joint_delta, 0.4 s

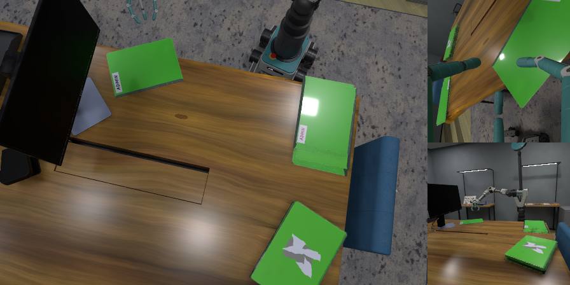R joints 26 106 -67 78 16 64 -124, 493 -612 161, 66 60 -46, -34 -31 -89, 64, tips 0 -39 200, 33 19 200, -33 19 200. Torso joints 257. Base. Camera 1159 64 1418, -22 -11 -97, -45 89 1

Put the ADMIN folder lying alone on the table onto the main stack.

R487395449427537510411501t500500500i500499500m500500500 B500500500
